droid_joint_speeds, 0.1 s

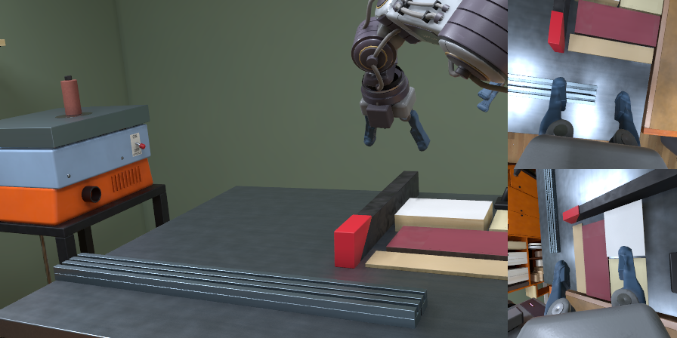R joints 164 -2 -70 126 -80 -35 163, 306 -319 281, 51 46 -73, 20 -89 -42, 72. L joints 144 47 64 110 55 -49 78, 356 134 282, 4 -51 -86, -100 4 -7, 72. Torso joints 620. Base. Camera 41 1090 468, 51 -83 -21, -86 -50 -9

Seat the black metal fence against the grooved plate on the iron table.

[0.00, -0.01, -0.01, 0.03, 0.00, 0.00, -0.01, 0.00, 0.01, 0.01, 0.00, 0.01, 0.01, 0.00, 0.00, 0.00, 0.000, 0.141, 0.053, -0.48]
